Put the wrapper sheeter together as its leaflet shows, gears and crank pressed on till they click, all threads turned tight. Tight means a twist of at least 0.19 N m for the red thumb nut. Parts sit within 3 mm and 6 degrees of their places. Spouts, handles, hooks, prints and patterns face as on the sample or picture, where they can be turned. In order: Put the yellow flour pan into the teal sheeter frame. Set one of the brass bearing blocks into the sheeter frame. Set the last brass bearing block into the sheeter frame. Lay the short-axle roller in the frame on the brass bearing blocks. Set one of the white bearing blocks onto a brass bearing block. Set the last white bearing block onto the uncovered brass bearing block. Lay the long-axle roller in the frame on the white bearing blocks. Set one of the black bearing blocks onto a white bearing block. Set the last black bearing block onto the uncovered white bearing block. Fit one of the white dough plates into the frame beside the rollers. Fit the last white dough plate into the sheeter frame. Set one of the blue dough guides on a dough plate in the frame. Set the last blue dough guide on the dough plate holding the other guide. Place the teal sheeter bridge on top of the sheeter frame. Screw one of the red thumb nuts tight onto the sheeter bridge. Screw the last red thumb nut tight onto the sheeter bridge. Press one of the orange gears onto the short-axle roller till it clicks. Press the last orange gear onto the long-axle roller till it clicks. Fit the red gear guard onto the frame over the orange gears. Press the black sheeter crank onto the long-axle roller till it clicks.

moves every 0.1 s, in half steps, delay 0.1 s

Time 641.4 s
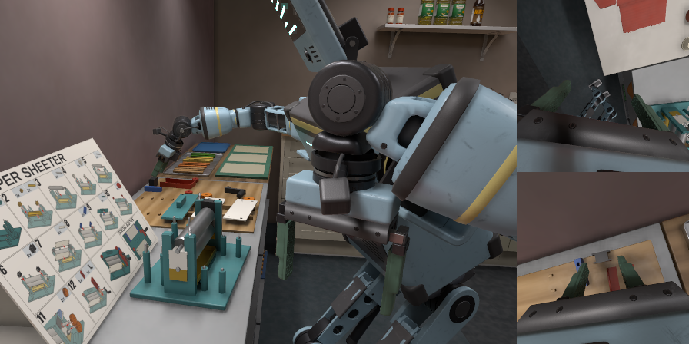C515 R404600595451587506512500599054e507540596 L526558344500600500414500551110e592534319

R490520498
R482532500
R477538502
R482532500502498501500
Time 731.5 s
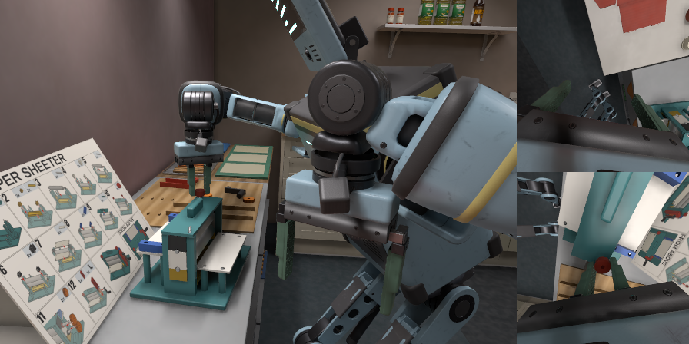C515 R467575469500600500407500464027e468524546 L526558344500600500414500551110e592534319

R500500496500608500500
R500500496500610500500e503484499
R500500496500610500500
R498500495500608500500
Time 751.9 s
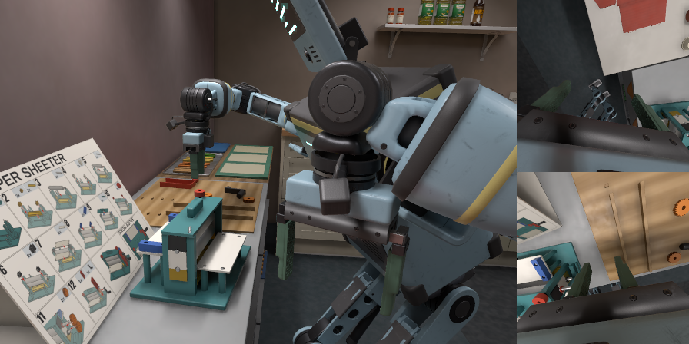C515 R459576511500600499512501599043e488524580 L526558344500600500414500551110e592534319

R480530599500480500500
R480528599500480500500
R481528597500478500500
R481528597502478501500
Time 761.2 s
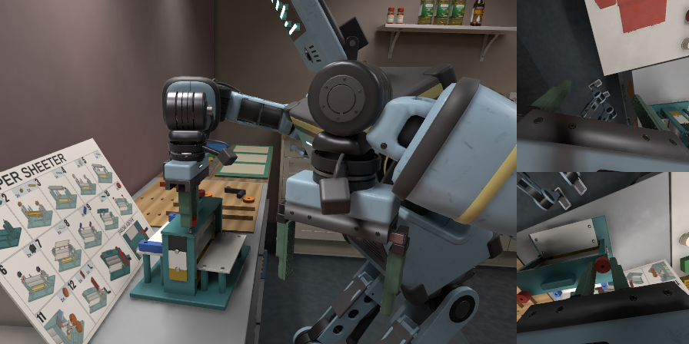C515 R471573418500600499484499401027e471519496 L526558344500600500414500551110e592534319

R500510500
R500506500
hold
hold
R500502500500524500500
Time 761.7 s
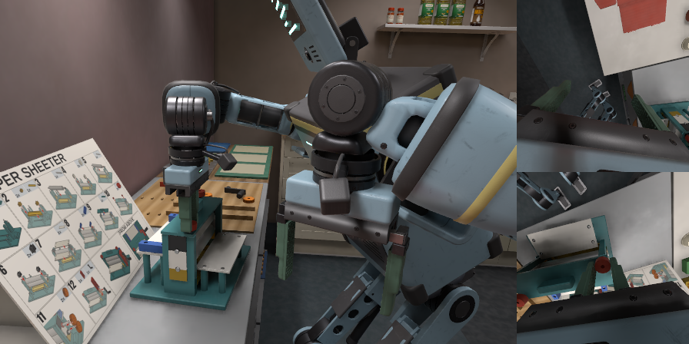C515 R471574418500600499484499401027e471520496 L526558344500600500414500551110e592534319

R500502500500550500500
R500502500500578500500
R500502500500600500500e504482500
R500502500500610500500
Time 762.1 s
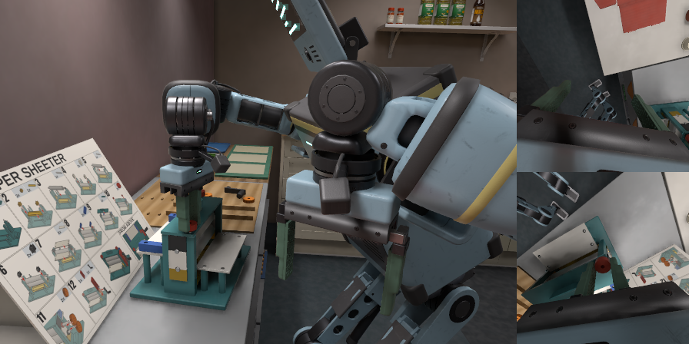C515 R471574418500600499443499418027e471518496 L526558344500600500414500551110e592534319

R500502500503610499500
R500502500501610498500
R500502500500612500500
R500502500501612498500
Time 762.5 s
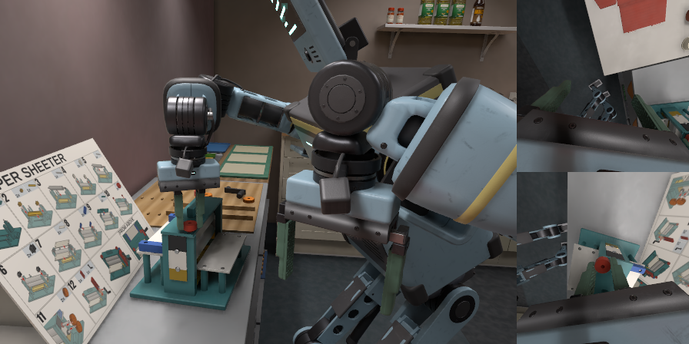C515 R471574418500600499403500476027e472516496 L526558344500600500414500551110e592534319

R500502500501612498500e508478497
R500502500501612498500
R500502500501612498500
R500502500501610498500
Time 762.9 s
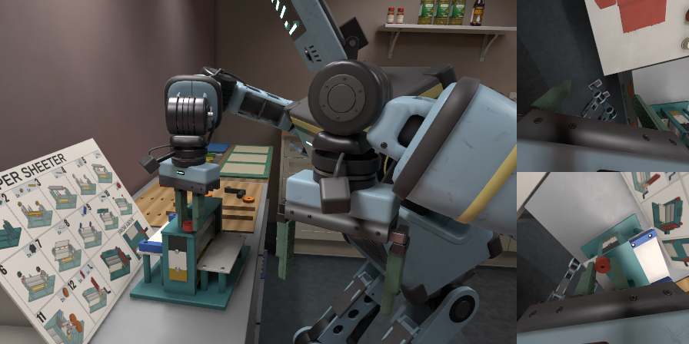C515 R471574418500600499417500556027e473511495 L526558344500600500414500551110e592534319

R498502499501610498500
R498502499501612498500e513476491
R500502500501612498500
R500502500502610501500
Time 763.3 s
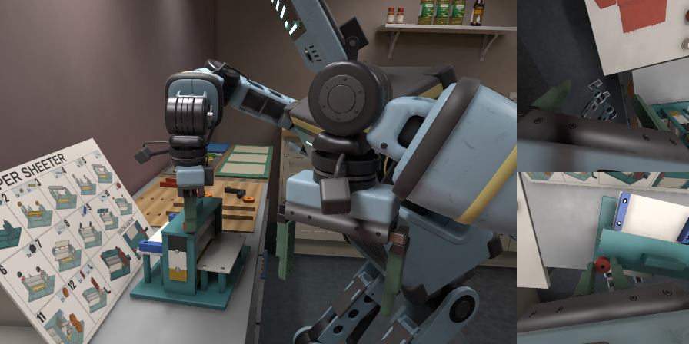C515 R471574418500600499486501599027e476507494 L526558344500600500414500551110e592534319

R499502502503610499500
R499502502501612498500
R499502502503608499500
R499502502503588499500
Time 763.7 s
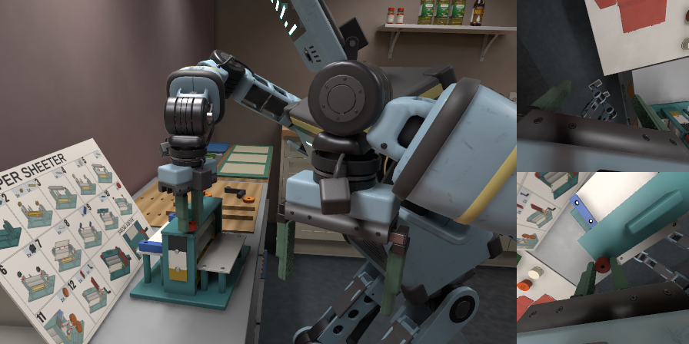C515 R471574418500600499571501570027e479500493 L526558344500600500414500551110e592534319

R499502502503562499500
R499502502503534499500
hold
hold
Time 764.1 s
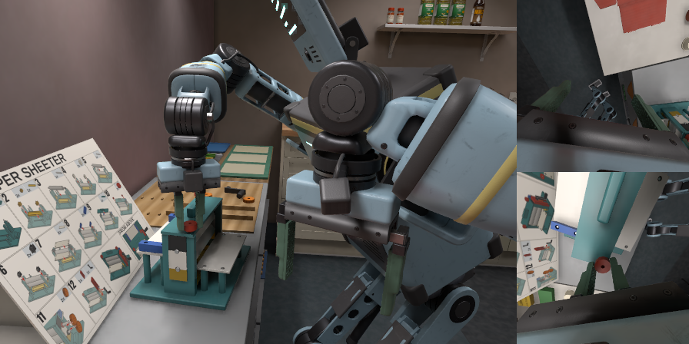C515 R471574418500600499593501538027e481498492 L526558344500600500414500551110e592534319

R499502502501500498510
R499502502501500498507
hold
hold
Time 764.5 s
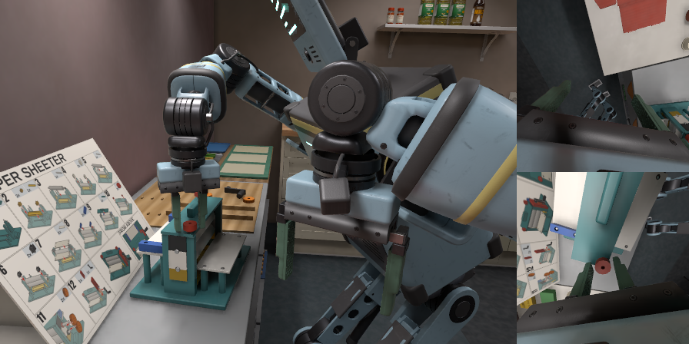C515 R471575418500600499593500537034e481499492 L526558344500600500414500551110e592534319

R503500499500494500500
R502500501500476500500
R500500500500454500500
R498500499500426500500
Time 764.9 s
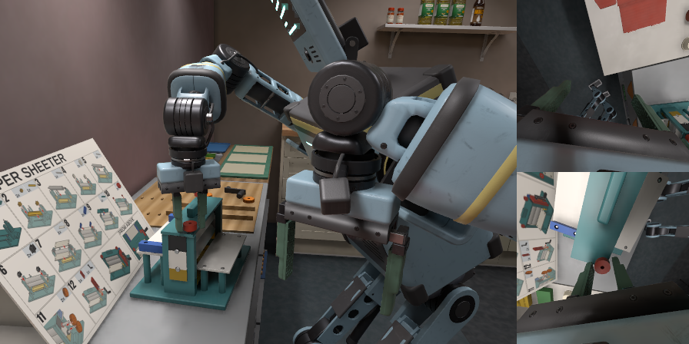C515 R471575418500600499590500544034e480499492 L526558344500600500414500551110e592534319

R500500500499404502500e488516506
R500500500499394502500
R500500500500392500500
R498500499498394499500
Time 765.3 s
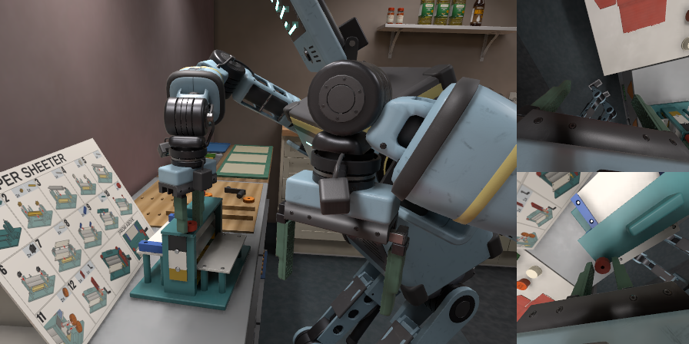C515 R471575418500600500544500590034e478503493 L526558344500600500414500551110e592534319

R500500500498394499500
R502500501500392500500
R500500500499392502500
R498500499499394502500e492518503
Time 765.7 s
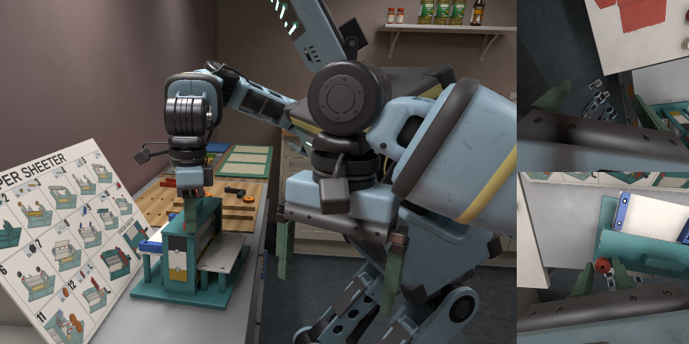C515 R471575418500600500456500590034e474510495 L526558344500600500414500551110e592534319

R500500500500394500500
R500500500500392500500
R499502502500392500500e494516504
R500500500498394499500
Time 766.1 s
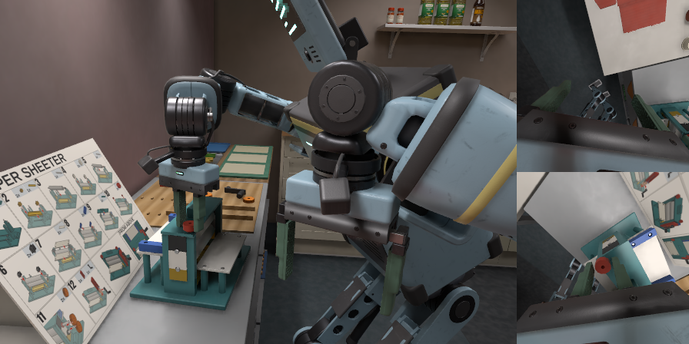C515 R471575418500600500405500531034e473514495 L526558344500600500414500551110e592535319

R500500500498394499500
R500500500500392500500
R500500500500392500500
R501500498500392500500e497512501
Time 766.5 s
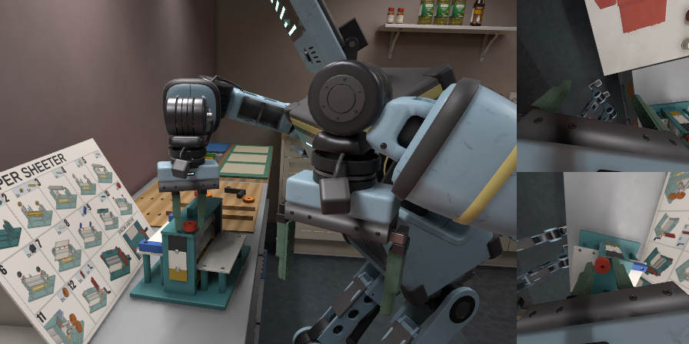C515 R471575418500600500407500462034e471517496 L526558344500600500414500551110e591535319

R500500500500392500500
R500500500500392500500
R500502500498394499500
R500500500498394499500e497508501
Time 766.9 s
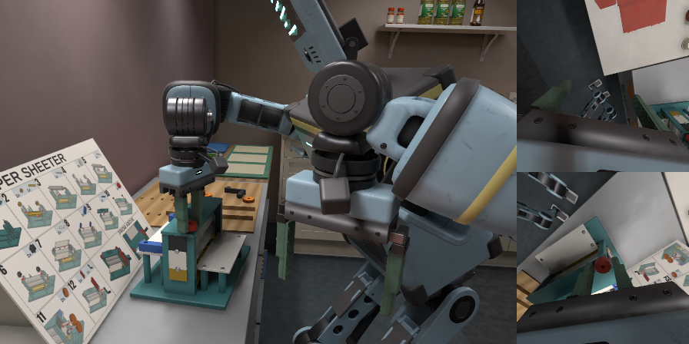C515 R471575418500600500473500404034e470521496 L526558344500600500414500551110e591535319

R500500500500392500500
R500500500499392502500
R500502500500396500500
R500500500500416500500
